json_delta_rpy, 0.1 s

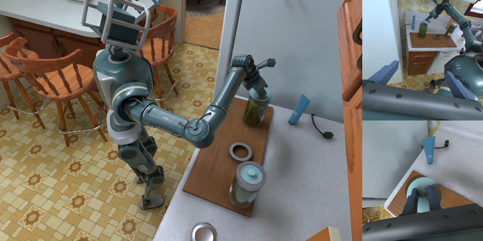R 581 -295 238, 62 4 -79, 6 -100 0, 22. L 220 288 404, 43 -71 -55, -85 -52 1, 110. Base. Camera 53 -895 862, 18 64 -75, 96 -28 -1

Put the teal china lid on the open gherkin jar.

{"right": {"position": {"x": 0.4, "y": 0.0, "z": -0.1}, "rotation": {"roll": -0.1, "pitch": 0.0, "yaw": 0.3}, "grip": 0.17}}
